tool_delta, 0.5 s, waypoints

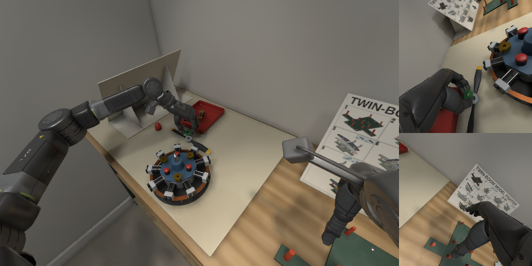R 216 324 137, 0 100 0, 67 0 74, 96, tips 15 -12 123, 21 106 124, 4 106 125, -13 107 122, -28 104 102. L -87 490 542, 0 100 0, -99 0 12, 17, tips 15 -30 124, 24 -63 125, 6 -61 126, -10 -42 57, -22 -42 51. Base. Camera 1398, -5 68 73, 100 8 0

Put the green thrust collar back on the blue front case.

R500500500 L583501424499500473485t501487496i499507498m500506498r500498499l500500499
